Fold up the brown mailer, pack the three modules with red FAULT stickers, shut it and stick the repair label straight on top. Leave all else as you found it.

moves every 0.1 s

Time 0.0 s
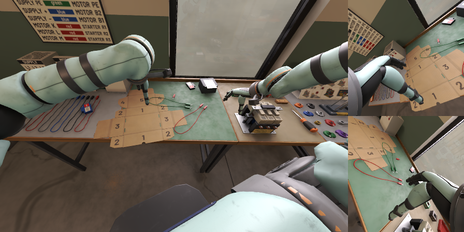C549 R569591346500600500461500592081t513490603i518589604m503590605e593492279 L472571340500600500540500408080t513510603i518411604m503410605e416540282 E477546

R499498498 L499498498
B503503498
B510509493
B519518486
B529527479
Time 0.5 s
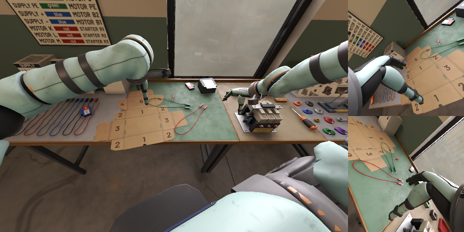C548 R568591346499600500461500592081t513490603i518589604m503590605e591492280 L471571340499600500540501408080t513510603i518411604m503410605e415540282 E477546

R493498502 L492501502 B537534474
B542538471
B545540469
B545541468
B543539469
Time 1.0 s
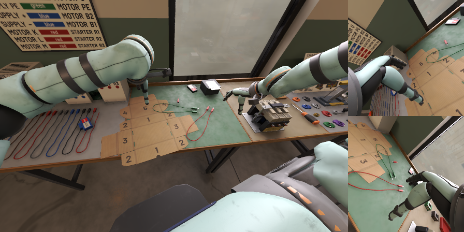C549 R570591346500600499461501592081t513490603i518589604m503590605e596492279 L472572340500600500540500408080t513510603i518411604m503410605e420540280 E477546

B539535472
B533530477
B524523483
B515514489
hold
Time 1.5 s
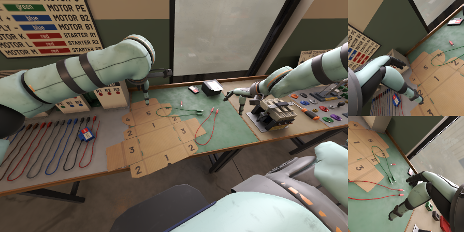C549 R570590345500600500461501592081t513490603i518589604m503590605e596492277 L473572339500600500540500408080t513510603i518411604m503410605e419540281 E477546

hold
B500500500
E510502
E535507
E564512
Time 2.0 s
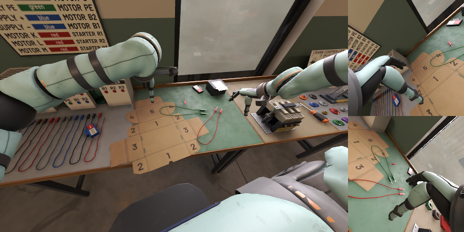C550 R578590341500600500468500595081t513490603i518589604m503590605e596492272 L480571342500600500532500405080t513510603i518411604m503410605e420540289 E481546

E582516
E579515
E555511
hold
hold
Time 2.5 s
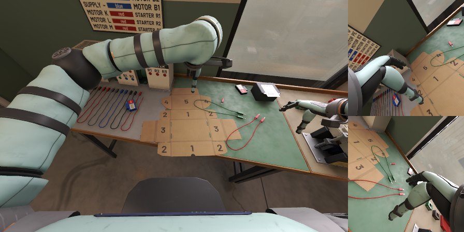C553 R610589311500600500500500600081t513490603i518589604m503590605e605490240 L518570343500600500501500400080t513510603i518411604m503410605e444538312 E500550

hold
hold
hold
hold
hold
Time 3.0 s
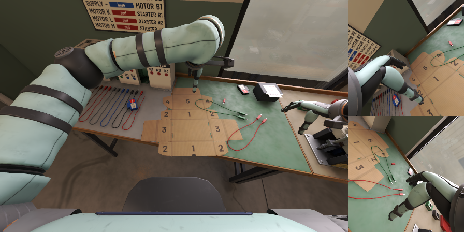C553 R610589310500600500500500600081t513490603i518589604m503590605e605490239 L518570343500600500500500400080t513510603i518411604m503410605e444538312 E500550

Li499500500m500504500
Li498500500m500524497
Li496500500m501545480
Li496500500m501546466
Lm501530461
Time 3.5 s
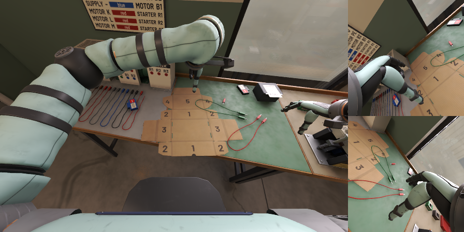C553 R610589310500600500500500600081t513490603i518589604m503590605e605490239 L518570343500600500500500400066t513510603i515411604m504452589e444538312 E500550

Lm500512477
Lm500503491
Lm501501495
hold
L498504496500502501500
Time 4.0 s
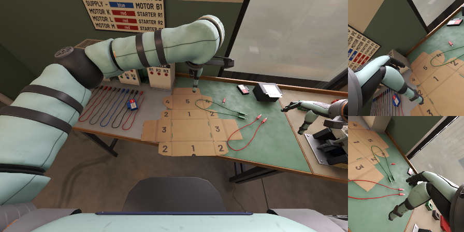C553 R610589310500600500500500600081t513490603i518589604m503590605e605490239 L518570343500600500500500400060t513511603i513412604m505464563e444538312 E500550

L497517487501506503500m500500499e497520501
L495533475502511504500e493539501
L493542462503516504500e489555498
L492543452503519502500e487565492
L491534447504519498500e487567485
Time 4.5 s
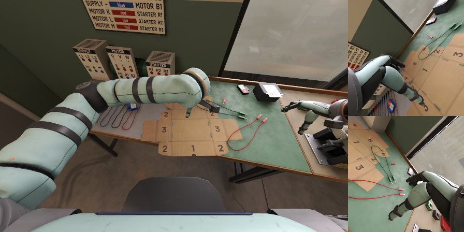C554 R610589310500600500500500600081t513490603i518589604m503590605e605490239 L515590325496600506473505404060t513511603i513412604m505464562e439561311 E500550

L490522448505516495500e488563480
L490511456505511494500e491552479
L492504469503507494500e494535483
L496501484501503497500e497518490
hold
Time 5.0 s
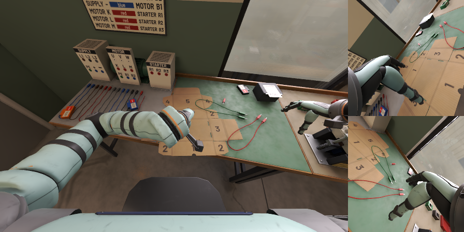C553 R610589310500600500500500600081t513490603i518589604m503590605e605490239 L512595308506599513459514410060t513511603i513412604m505464562e435585302 E500550

L499499499500500500500
hold
hold
hold
hold
L498497498
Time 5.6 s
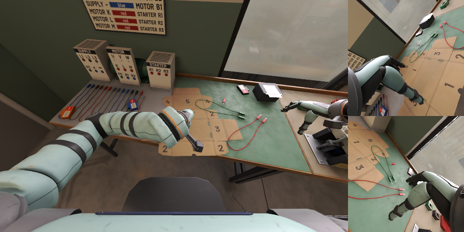C553 R610589310500600500500500600081t513490603i518589604m503590605e605490239 L512595308506599513459514410060t513511603i513412604m505464562e435585302 E500550

hold
hold
L499498499
R500498500
R505497503502502500500
R514497508505506500500
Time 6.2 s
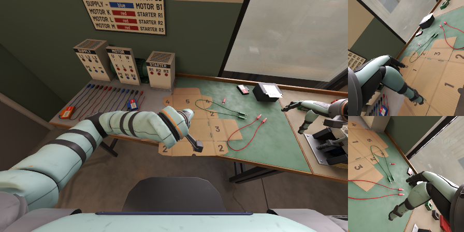C553 R612589311500600501502499600081t513490603i518589604m503590605e606491239 L512594308506599512459514410060t513511603i513412604m505464562e435584302 E500550

R524499514508510500500
R530504519509512500500
R531511523508514501500e539545491
R527519527507515503500e540556497
R518528531504514504500e536563508
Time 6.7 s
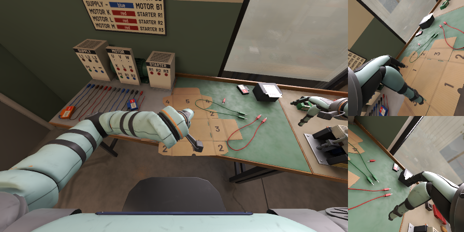C553 R627594323499599515525486596081t513490603i518589604m503590605e624511234 L512594308506599513459514410060t513511603i513412604m505464562e434584302 E500550

R504535537500512503500
R487538541497509502500e518563537 L498499499
R473537542495505501500e507557546
R462531542493501500500e498548551
R458524536493498498500e491539547
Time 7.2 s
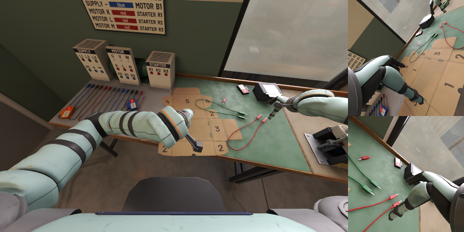C554 R619614344496600508538494592081t513490603i518589604m503590605e632542253 L512594308506599512459514410060t513511603i513412604m505464562e434584302 E500550

R458515530494497497500e487528542
R465509522496497497500e486518535
R475503514497497497500
R488500506
R496499501
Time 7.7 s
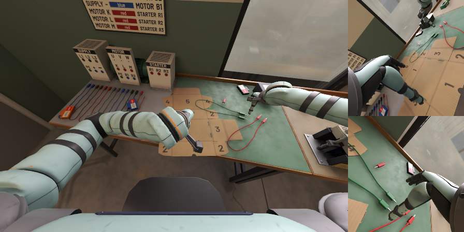C553 R604620355500600499533500594081t513490603i518589604m503590605e626551269 L512594308506599512459514410060t513511603i513412604m505464562e435585302 E500550

hold
hold
hold
hold
hold
R499496498
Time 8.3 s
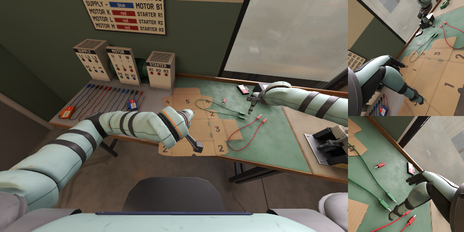C553 R604620355500600500533500594081t513490603i518589604m503590605e626552269 L512594308506599512459514410060t513511603i513412604m505464562e435585302 E500550

hold
R498497498
hold
R499498499
R499499499t500501501i500499501m500498500
R499506499500501500500t500503501i500498501m500499500
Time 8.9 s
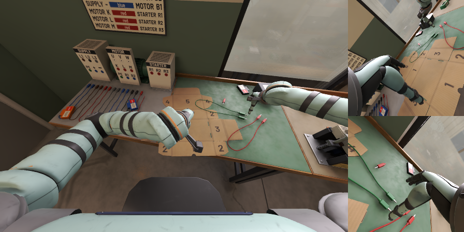C553 R604620355500600500533500594081t513490603i518589604m503589605e626551269 L512594308506599512459514410060t513511603i513412604m505464562e435585302 E500550

R499515500500502500500t500501500i500499500
R499520501500503500500t500504501i500496501m500495500
R499522501501503500500t500507502i500498501m500498501
R499522500501502499500t500503500m500499500
R499519500500502499500t500505500i500495500m500496500
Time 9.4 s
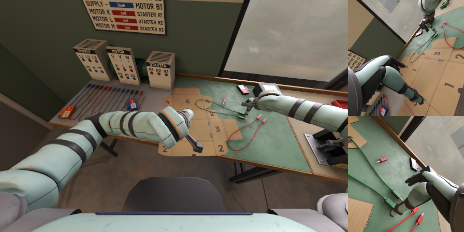C553 R604631356500600500537500593077t513496605i518585606m503586606e624558271 L512594308506599512459514410060t513511603i513412604m505464562e435585302 E500550

R499515499500501500500i500496500m500496500
R499512499t500504500i500496500m500495500
R498510499t500504500i500497500m500496500
R499509499t500505500i500497500m500494500
R499508499i500497500
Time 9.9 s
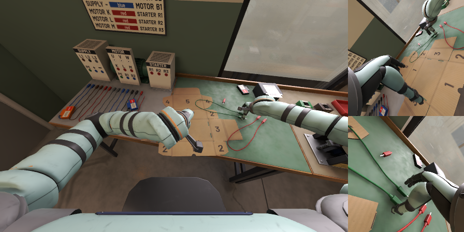C553 R604639356500600500538500592065t513501605i518579606m504580606e623563272 L512594308506599512459514410060t513511603i513412604m505464562e435585302 E500550

R499506499t500504500i500497500m500495500
R499503499t500503500i500497500m500495500
Ri500497500
Ri500497500
Rt500502500i500501500
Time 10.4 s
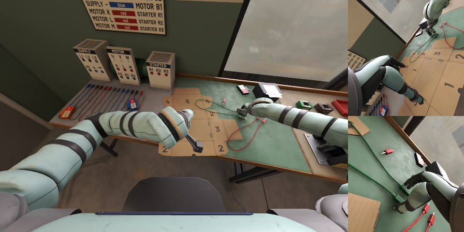C553 R603642356500600500538500592056t513505605i517574606m504573606e622565273 L512594308506599512459514410060t513511603i513412604m505464562e435585302 E500550

Rt500507500i500498500m500498500
Rt500503500m500496500
Rt500507500i500492500m500491500
Rt500511500i500490500m500488500
Ri500490500m500487500
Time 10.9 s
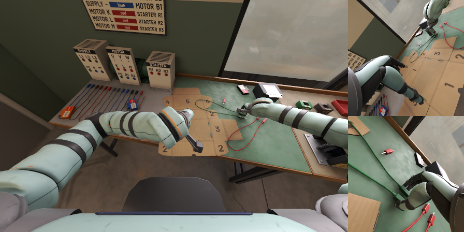C553 R603642356500600500538500592037t513515605i517566606m504563606e622565273 L512594308506599512459514410060t513511603i513412604m505464562e435585302 E500550

Rt500510500i500489500m500487500
Rt500510500i500487500m500494500
Rt500503500i500493500m500494500
Rt500499499i500493499m500499499
Rt500505498i500496498m500496498
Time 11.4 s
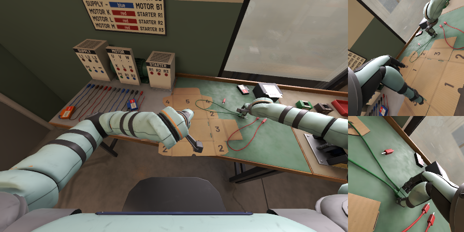C553 R604641356500600500538500592023t513520605i518555606m504555606e622565273 L512594308506599512459514410060t513511603i513412604m505464562e435585302 E500550

Rt501511497i500494498m500495498
Rt501517496i500494498m500495498
Rt501515496i500493498
Rm500495498
hold
Rm500494498
hold
Ri499492498
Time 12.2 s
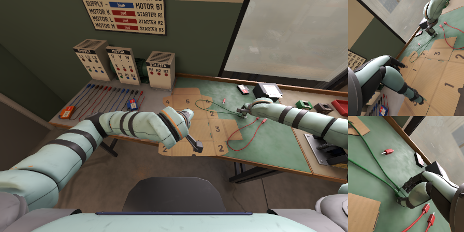C553 R603642356500600500538500592020t513522604i518555605m503554605e622565273 L512594308506599512459514410060t513511603i513412604m505464562e435585302 E500550

hold
hold
hold
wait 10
Rt500513496
hold
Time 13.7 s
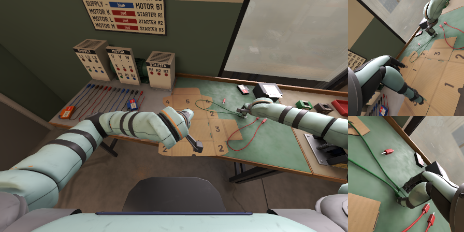C553 R603642356500600500538500592020t513522604i517555605m503554605e622565273 L512594308506599512459514410060t513511603i513412604m505464562e435585302 E500550

Rt500513497
hold
hold
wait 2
Rt500514496
hold
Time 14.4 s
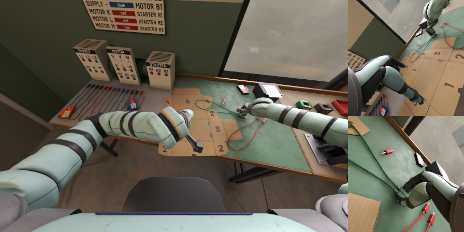C553 R603642356500600500538500592020t513522604i517555605m503554605e622565273 L512594308506599512459514410060t513511603i513412604m505464562e435585302 E500550

hold
hold
hold
hold
hold
hold
hold
Rt501514496
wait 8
R500497499
R501491499
R502485499
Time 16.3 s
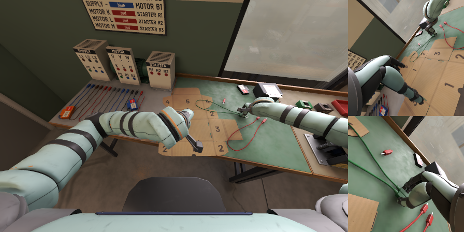C553 R604640356500600500538500592020t512522604i517555605m503554605e623564272 L512594308506599512459514410060t513511603i513412604m505464562e435585302 E500550

R504483499500499500500
R506482499
R512481498500498500500e505484496
R519481498500497500500
R527481499500497500500
